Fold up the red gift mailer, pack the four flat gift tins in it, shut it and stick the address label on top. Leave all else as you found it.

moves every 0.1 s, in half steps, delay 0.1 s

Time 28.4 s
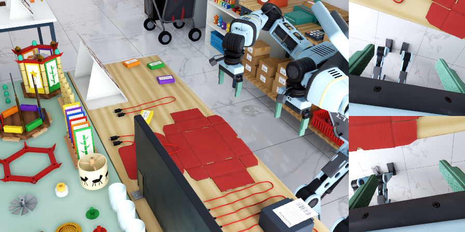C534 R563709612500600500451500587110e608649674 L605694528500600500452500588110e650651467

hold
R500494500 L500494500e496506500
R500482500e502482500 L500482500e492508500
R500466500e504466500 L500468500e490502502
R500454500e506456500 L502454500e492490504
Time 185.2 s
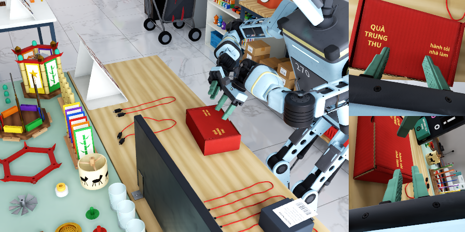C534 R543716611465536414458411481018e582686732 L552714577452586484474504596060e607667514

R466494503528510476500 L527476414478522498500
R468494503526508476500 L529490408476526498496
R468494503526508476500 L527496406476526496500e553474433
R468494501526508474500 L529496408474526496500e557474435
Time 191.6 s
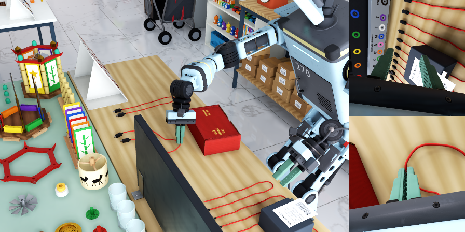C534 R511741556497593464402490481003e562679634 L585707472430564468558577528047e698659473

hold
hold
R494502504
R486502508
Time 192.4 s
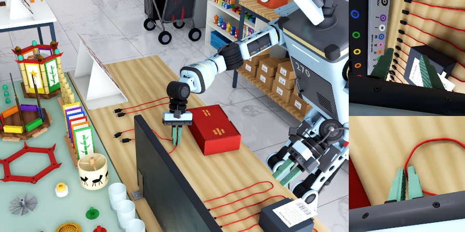C534 R507742558497593464402490481016e564677630 L585707472430564468558577528047e698659473

hold
R500494502500500500503
R500464508
R502430514500502500500
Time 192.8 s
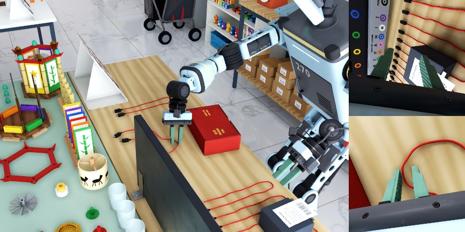C534 R507739558497593464402490481019e562677633 L585707472430564468558577528047e698659473

R502420522500512498500
R502430526502526496505e469470558
R500442524502534496500
R500456522502534494500
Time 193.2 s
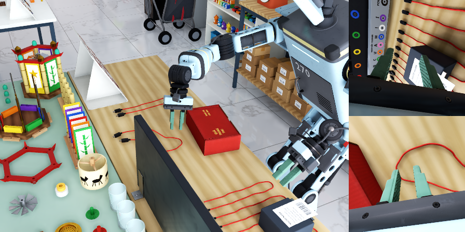C534 R507723563493594466400491497024e555671646 L585707472430564468558577528047e698660473

R498466522502534494500
R498470522504534494504
R498472522504536494500
R498472520502536496500
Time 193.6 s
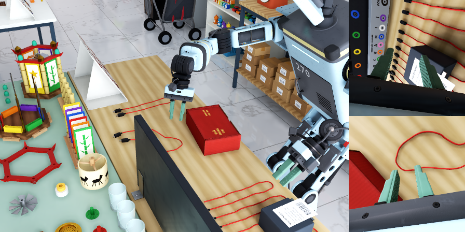C534 R507717568489595470403496523028e554668650 L585707472430564468558577528047e698660473

R496474520502534496500
R496478520502534494500
R494480520502536494500
R494482520504534496504
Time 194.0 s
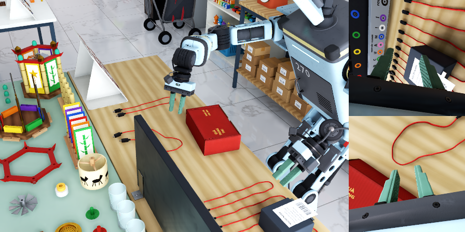C534 R506711573485596475412498548028e553665653 L585707472430564468558577528047e698660473

R494482518504534496500e498478500
R494484518502534494503
R492486518502536494500
R492488518504536494500
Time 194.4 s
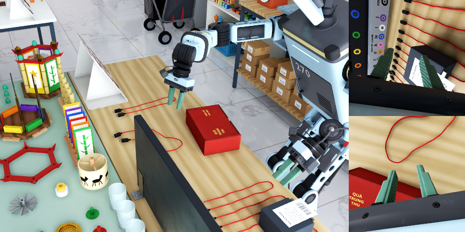C534 R504708577483597482428500569035e553662653 L585707472430564468558577528047e698660473

R494488516504534496500
R494488518502534496500
R492488518502534496500
R492488518502534496500
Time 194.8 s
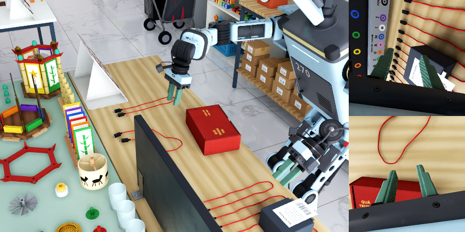C534 R503705581482598489448500586035e553660652 L585707472430564468558577528047e698660473

R492488514502534494500
R492488516504534494500
R496492512502524496500
hold
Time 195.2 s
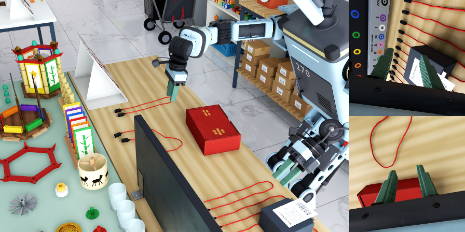C534 R501703584484598494469500595035e553658650 L585707472430564468558577528047e698660473

R500500502500502500500
hold
hold
B495503500
B484510500
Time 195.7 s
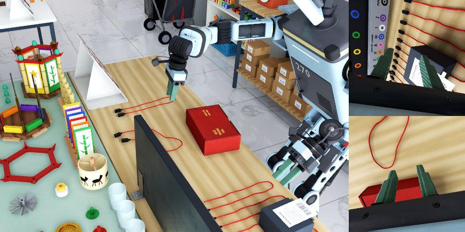C534 R501703584484598495470500595035e554658650 L585707472430564468558577528047e699660473

B471518500
B460524500
B454528500
B455527500
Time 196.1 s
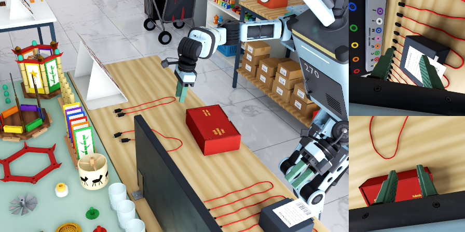C534 R517703581484599495470500595035e572658647 L601707469431564468558577528047e717660470

B461524500
B471517500
B485509500
hold
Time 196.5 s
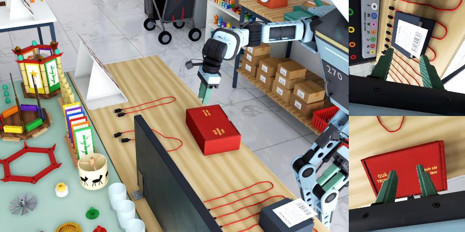C534 R536702578483598495470500595035e587658644 L619707466430564468558577528047e732660467

hold
hold
hold
hold
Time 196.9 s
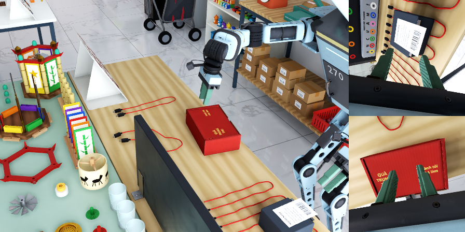C534 R534703578484599495470500595035e587658644 L618707466430564468558577527047e731660467

hold
hold
hold
hold
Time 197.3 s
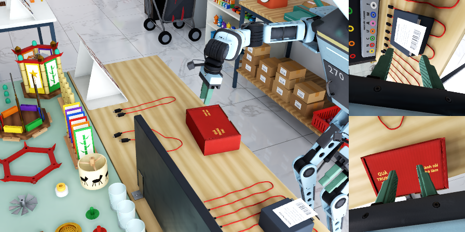C534 R534703578484598495470500595035e587658644 L618707466430564468558577528047e731660467

L496522500494498512497
L492546500488496524500
L492556502486496528495
L492554504486498528500
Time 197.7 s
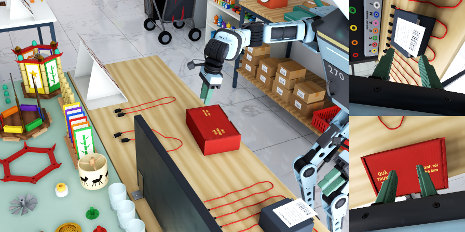C534 R535703578484598495470500595035e587658644 L617713466425554463548584524042e730662467

L488550502486498526496
L478540496488498522500
L468528487492498516500
L462514483496500508500
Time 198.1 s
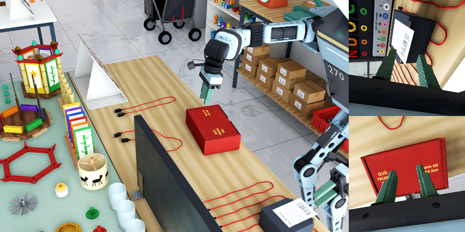C534 R535703578484598495470500595035e587658644 L614723466417536457532593517038e722666466

L464504483498500502474
L480496490500500500500
L494492496
hold
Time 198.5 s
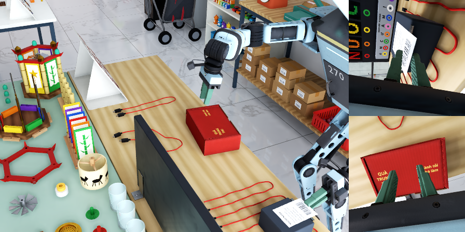C534 R535703578484598495470500595035e587658644 L608724463417534457530594516012e718667466

hold
L502500500500500500488
hold
hold
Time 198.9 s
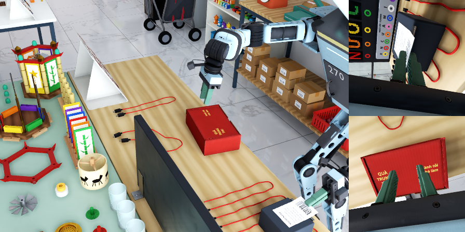C534 R535703578484598495470500595035e587658644 L608723463416534457530594516000e718667466

hold
L510486504
L518462510
L524436514
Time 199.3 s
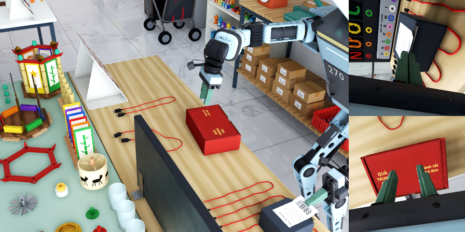C534 R534703578484599495470500595035e587658644 L609721463416534457530594516000e721665466

L520426518
L499438542500502500500
L479458568e464488495
L463480585500502500500
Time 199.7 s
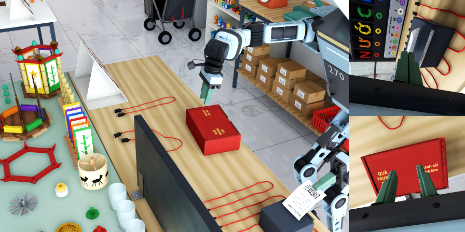C534 R535703578484598495470500595035e587658644 L611707471416534457530594516000e723662466

L455492591500504500500
L454502595500504500500
L454500595500504500500e398504506
L454500595500504500500e394504514
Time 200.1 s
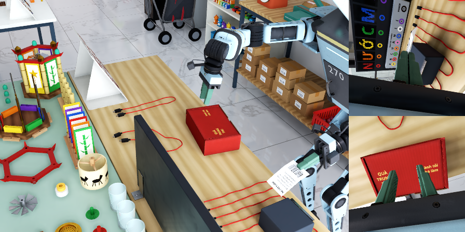C534 R535703578484598495470500595035e587658644 L602706491415534459531594515000e702663466

L455498593500504502500e396506522
L454500595500504500500e396508530
L455500593500504500500e397510538
L455502593502504500500e401514546
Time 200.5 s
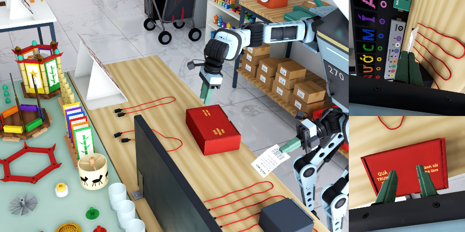C534 R535703578484598495470500595035e587658644 L592705511414534462531594513000e679665472

L457502593502504500500e407512551
L455498593500504500500e411508557
L454500595500504500500e415512565
L454498595500504500500e423514567
